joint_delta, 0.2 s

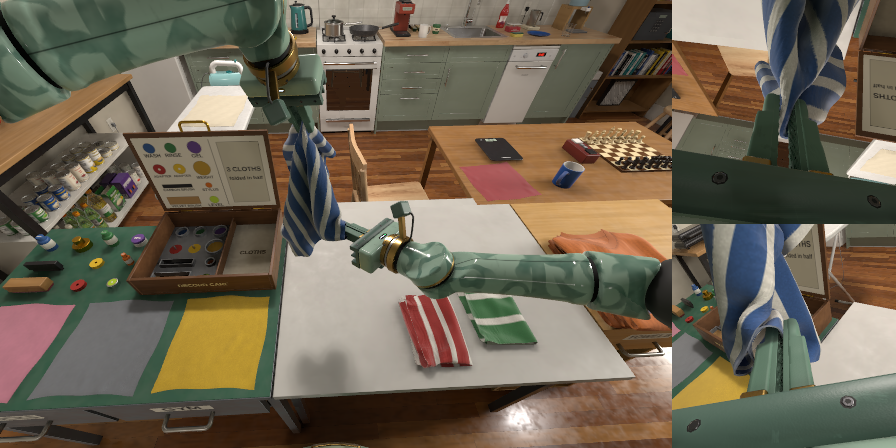R joints 65 39 -98 107 -24 -31 -68, 506 -14 1100, 67 71 -22, 72 -70 -5, 2. L joints 106 23 -89 85 110 -90 81, 571 57 1298, 45 -19 -87, 19 98 -11, 10. Torso joints 482. Base. Head 0 46. Camera 108 0 1521, 70 0 -72, 0 -100 0

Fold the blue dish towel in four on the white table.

R559488466549680356466498 L478538516542459540468496 B500500500
